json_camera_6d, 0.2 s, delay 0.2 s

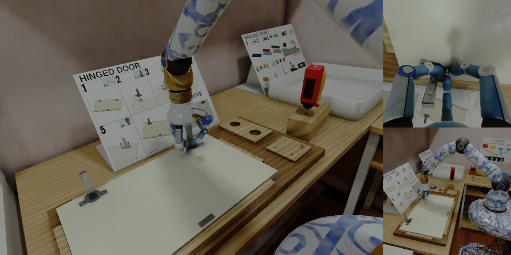R -14 56 669, 9 87 48, -96 20 -18, 15, tips 0 -16 133, 14 8 133, -12 7 132. Base. Camera 416, -9 -87 -48
{"arm": {"position": [-0.014, 0.056, 0.669], "rotation": [0.255, 0.450, -0.856, -0.963, 0.198, -0.184], "gripper": 0.015, "thumb": [0.000, -0.016, 0.133], "index": [0.014, 0.008, 0.133], "middle": [-0.012, 0.007, 0.132]}, "base": [0.000, 0.000, 0.000]}

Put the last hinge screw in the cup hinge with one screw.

{"arm": {"position": [-0.013, 0.053, 0.665], "rotation": [0.255, 0.449, -0.856, -0.963, 0.198, -0.183], "gripper": 0.020, "thumb": [0.000, -0.018, 0.133], "index": [0.016, 0.010, 0.133], "middle": [-0.015, 0.009, 0.132]}, "base": [0.000, 0.000, 0.000]}
